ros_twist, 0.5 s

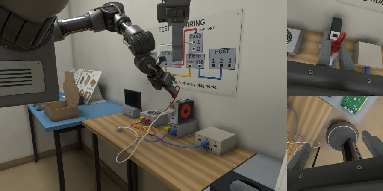R 380 -309 379, 0 0 -100, -64 -77 0, 110. L 632 11 221, 76 8 -65, 11 -99 0, 18. Camera 72 -671 375, 50 84 -19, 86 -51 -2

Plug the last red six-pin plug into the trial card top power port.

right_twist: {linear: {x: 0.000, y: 0.000, z: 0.000}, angular: {x: 0.00, y: 0.00, z: 0.00}}
right_gripper: {position: 0.110}
left_twist: {linear: {x: 0.073, y: 0.009, z: -0.034}, angular: {x: 0.03, y: -0.29, z: 0.01}}
left_gripper: {position: 0.000}
